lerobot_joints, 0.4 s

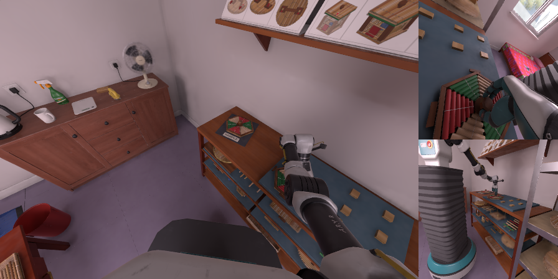R joints 44 13 34 -6 -112 155, 435 -416 869, 0 0 -100, -98 -22 0, 27, tips 16 24 124, 24 65 126, 6 67 125, -10 43 56, -22 42 51. Torso joints 460. Base. Camera 70 4 1559, 65 8 -76, 12 -99 0
{"j1.pos": 43.9, "j2.pos": 13.0, "j3.pos": 33.8, "j4.pos": -5.8, "j5.pos": -112.3, "j6.pos": 155.2, "grip.pos": 28, "thumb_x.pos": 15.6, "thumb_y.pos": 24.2, "thumb_z.pos": 124.3, "index_x.pos": 24.4, "index_y.pos": 65.1, "index_z.pos": 125.9, "middle_x.pos": 6.3, "middle_y.pos": 67.1, "middle_z.pos": 125.3, "ring_x.pos": -9.9, "ring_y.pos": 42.5, "ring_z.pos": 55.7, "little_x.pos": -22.1, "little_y.pos": 42.1, "little_z.pos": 50.8, "t1.pos": 459.6, "forward.pos": 0.0, "left.pos": 0.0, "turn_left.pos": 0.0}

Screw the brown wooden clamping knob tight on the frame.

{"j1.pos": 37.9, "j2.pos": 11.6, "j3.pos": 43.6, "j4.pos": -12.9, "j5.pos": -112.2, "j6.pos": 142.3, "grip.pos": 36, "thumb_x.pos": 15.9, "thumb_y.pos": 19.6, "thumb_z.pos": 124.3, "index_x.pos": 24.5, "index_y.pos": 70.0, "index_z.pos": 126.0, "middle_x.pos": 6.3, "middle_y.pos": 71.7, "middle_z.pos": 125.5, "ring_x.pos": -9.9, "ring_y.pos": 41.5, "ring_z.pos": 55.7, "little_x.pos": -21.7, "little_y.pos": 41.7, "little_z.pos": 51.1, "t1.pos": 459.6, "forward.pos": 0.1, "left.pos": 0.0, "turn_left.pos": 0.0}
